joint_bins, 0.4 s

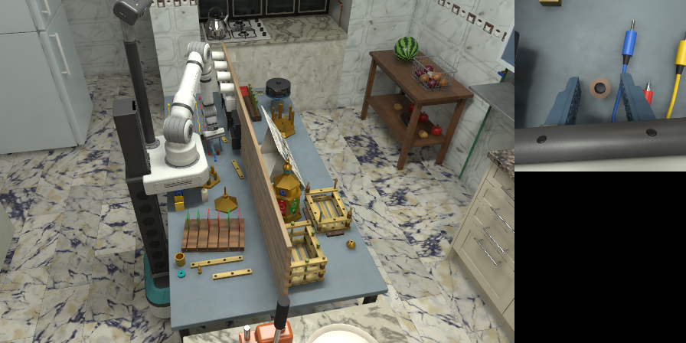R joints -62 51 124 -33 31 -7, 269 257 26, 8 -45 -89, -98 -19 1, 42. Torso joints 600. Base. Camera 12 -1532 1369, 20 74 -64, 97 -26 0

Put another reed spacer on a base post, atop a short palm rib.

128 130 127 128 128 128 98 128 128 128 128
